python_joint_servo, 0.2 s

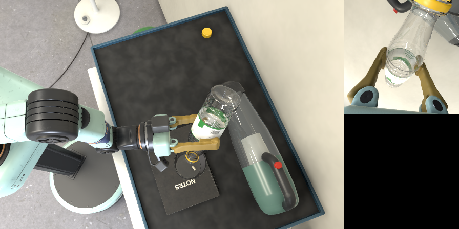R joints -31 66 112 0 -91 150, 468 241 1155, 86 51 6, -41 77 -49, 59. Torso joints 919. Camera 449 81 1750, -11 25 -96, 90 43 1
arm.servo_j([-0.533, 1.148, 1.950, 0.002, -1.591, 2.625])
arm.gripper.move(0.059)
torso.move(0.919)

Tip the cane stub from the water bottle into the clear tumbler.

arm.servo_j([-0.539, 1.139, 1.960, 0.002, -1.586, 2.607])
arm.gripper.move(0.049)
